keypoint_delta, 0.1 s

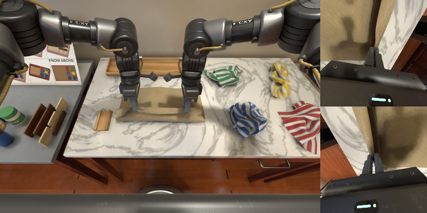R 110 502 350, 0 96 -27, 1 27 96, 8. L -105 502 355, 1 96 -26, -1 -26 -96, 2. Base. Head 0 54. Camera 1393, 0 81 58, 100 0 0

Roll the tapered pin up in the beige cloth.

R501504516500497496500496487 L501503516498499496498498487 B500500500 E501500
